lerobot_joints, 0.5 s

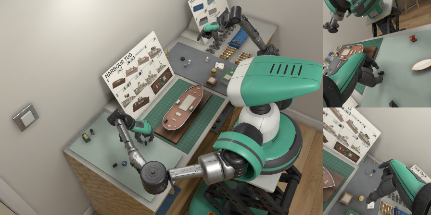R joints 61 68 -5 118 73 -105 29, 468 -346 255, 1 1 -100, 100 -1 1, 72, tips 15 -12 123, 15 105 124, 6 44 74, -9 40 66, -21 39 60. L joints 96 50 -86 81 124 -99 -103, 482 214 35, -4 -2 -100, 74 67 -5, 12, tips 15 -28 124, 16 -67 125, 7 -43 74, -10 -40 66, -21 -39 59. Torso joints 171. Base. Camera 26 771 1155, 35 -53 -77, -84 -55 0
{"right_j1.pos": 61.2, "right_j2.pos": 67.5, "right_j3.pos": -5.4, "right_j4.pos": 117.8, "right_j5.pos": 73.0, "right_j6.pos": -105.4, "right_j7.pos": 29.2, "right_grip.pos": 75, "right_thumb_x.pos": 15.1, "right_thumb_y.pos": -12.3, "right_thumb_z.pos": 123.0, "right_index_x.pos": 15.1, "right_index_y.pos": 105.5, "right_index_z.pos": 123.6, "right_middle_x.pos": 6.3, "right_middle_y.pos": 43.9, "right_middle_z.pos": 74.3, "right_ring_x.pos": -9.5, "right_ring_y.pos": 40.4, "right_ring_z.pos": 66.4, "right_little_x.pos": -21.2, "right_little_y.pos": 39.3, "right_little_z.pos": 59.6, "left_j1.pos": 95.9, "left_j2.pos": 49.6, "left_j3.pos": -86.1, "left_j4.pos": 81.3, "left_j5.pos": 124.1, "left_j6.pos": -99.1, "left_j7.pos": -103.4, "left_grip.pos": 13, "left_thumb_x.pos": 15.1, "left_thumb_y.pos": -28.0, "left_thumb_z.pos": 124.4, "left_index_x.pos": 15.5, "left_index_y.pos": -66.9, "left_index_z.pos": 125.3, "left_middle_x.pos": 6.6, "left_middle_y.pos": -43.2, "left_middle_z.pos": 73.7, "left_ring_x.pos": -9.8, "left_ring_y.pos": -40.1, "left_ring_z.pos": 65.9, "left_little_x.pos": -21.4, "left_little_y.pos": -39.3, "left_little_z.pos": 59.3, "t1.pos": 171.0, "forward.pos": 0.0, "left.pos": 0.0, "turn_left.pos": 0.0}

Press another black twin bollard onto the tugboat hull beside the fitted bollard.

{"right_j1.pos": 61.2, "right_j2.pos": 67.5, "right_j3.pos": -5.4, "right_j4.pos": 117.8, "right_j5.pos": 73.0, "right_j6.pos": -105.4, "right_j7.pos": 29.2, "right_grip.pos": 75, "right_thumb_x.pos": 14.9, "right_thumb_y.pos": -12.0, "right_thumb_z.pos": 123.1, "right_index_x.pos": 15.4, "right_index_y.pos": 105.7, "right_index_z.pos": 124.2, "right_middle_x.pos": 6.3, "right_middle_y.pos": 43.7, "right_middle_z.pos": 74.8, "right_ring_x.pos": -9.6, "right_ring_y.pos": 40.0, "right_ring_z.pos": 66.8, "right_little_x.pos": -20.9, "right_little_y.pos": 38.9, "right_little_z.pos": 59.8, "left_j1.pos": 94.9, "left_j2.pos": 49.5, "left_j3.pos": -86.3, "left_j4.pos": 81.1, "left_j5.pos": 123.5, "left_j6.pos": -98.3, "left_j7.pos": -104.0, "left_grip.pos": 1, "left_thumb_x.pos": 15.3, "left_thumb_y.pos": -35.7, "left_thumb_z.pos": 124.4, "left_index_x.pos": 15.6, "left_index_y.pos": -58.3, "left_index_z.pos": 125.4, "left_middle_x.pos": 6.6, "left_middle_y.pos": -43.2, "left_middle_z.pos": 73.8, "left_ring_x.pos": -9.8, "left_ring_y.pos": -40.1, "left_ring_z.pos": 66.0, "left_little_x.pos": -20.7, "left_little_y.pos": -38.9, "left_little_z.pos": 59.4, "t1.pos": 171.0, "forward.pos": 0.0, "left.pos": 0.0, "turn_left.pos": 0.0}
